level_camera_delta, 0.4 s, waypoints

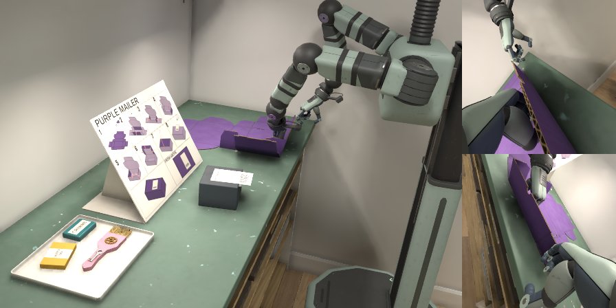R 357 666 1816, 7 100 1, -99 8 -14, 30, tips 13 10 91, 13 68 91, 5 36 63, -8 34 55. L 227 701 1651, 0 100 1, -26 1 -96, 0, tips 15 -33 88, 17 -42 88, 5 -37 61, -9 -34 54. Base. Camera 699, 3 41 91, 100 -7 0

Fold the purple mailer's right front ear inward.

R451487508500511503501t500500500i501500500m500500500r500501500 L499509498499500500500t503482489i503515490m500500496r500500496 B500500500
